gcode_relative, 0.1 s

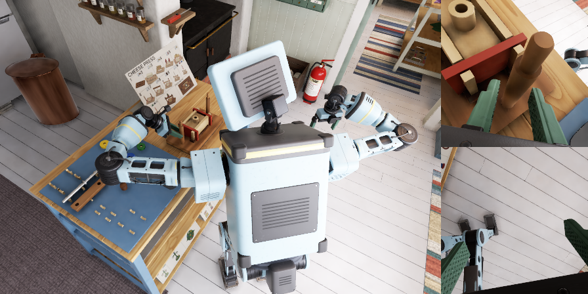R 326 -380 938, 1 -1 -100, 1 -100 1, 110. L 439 317 906, 4 -72 -69, -100 -6 0, 34. Base. Camera -501 345 1892, 63 -16 -76, -20 -98 4

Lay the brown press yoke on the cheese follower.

T2 G91 G1 X-0.7 Y8.6 Z10.6
